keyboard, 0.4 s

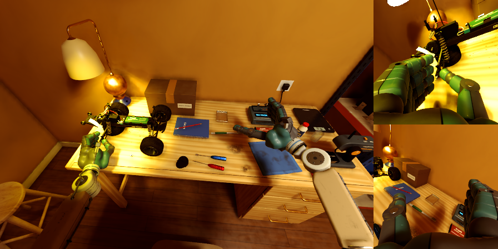R 312 472 502, -40 13 91, 86 -28 42, 156, tips 0 -96 181, 43 93 184, 14 93 184, -14 93 184, -43 93 184. L -447 619 481, -29 21 93, 87 47 17, 14, tips 0 24 181, 43 -16 182, 14 -16 182, -14 -16 182, -43 -16 182. Camera 695, 0 71 70, 100 0 0

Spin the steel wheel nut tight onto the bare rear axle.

L> f6 index 0 -1 1 middle 0 -1 1 ring 0 -1 1 little 0 -1 1
